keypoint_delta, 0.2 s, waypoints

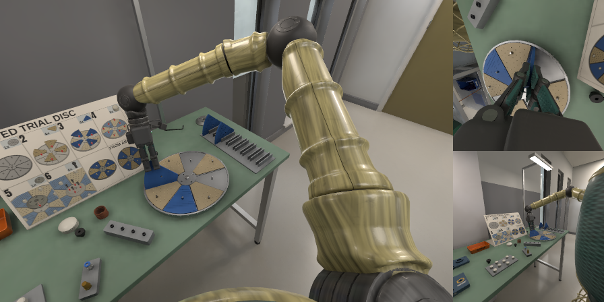R -265 518 523, 13 94 -32, -34 35 87, 6. Base. Head -31 41. Camera 612, 0 65 76, 100 0 0

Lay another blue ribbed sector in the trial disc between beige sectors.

R499500499516486465489515536 B500500500
